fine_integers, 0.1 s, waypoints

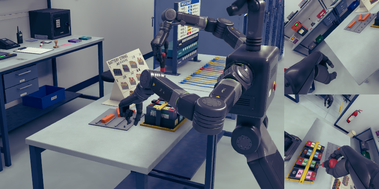R 493 -226 325, -7 -19 -98, 25 95 -20, 26, tips 16 29 126, 22 70 129, 2 69 130, -11 42 63, -21 38 58. L 366 372 201, 0 0 -100, -99 17 0, 6, tips 16 -32 124, 16 -62 126, 6 -43 74, -10 -40 66, -22 -39 59. Base. Camera -306 1658 792, 42 -85 -31, -90 -44 0
49271,-22564,32529,-3964,-30593,3063,2610,1604,2869,12552,2232,7036,12856,182,6922,12973,-1055,4237,6323,-2126,3842,5781,36644,37176,20068,20261,-23947,9,600,1552,-3189,12395,1588,-6249,12572,620,-4329,7388,-983,-4038,6564,-2156,-3926,5949,0,0,0

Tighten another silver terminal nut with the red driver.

49241,-22656,32511,-3834,-30603,2690,1204,1625,4376,12164,2139,6281,12739,313,6059,12704,-1068,4255,6321,-2084,3834,5774,36638,37143,20086,20259,-23946,6,550,1537,-3173,12397,1579,-6238,12567,612,-4333,7403,-984,-4035,6559,-2111,-3939,5877,21,42,-6
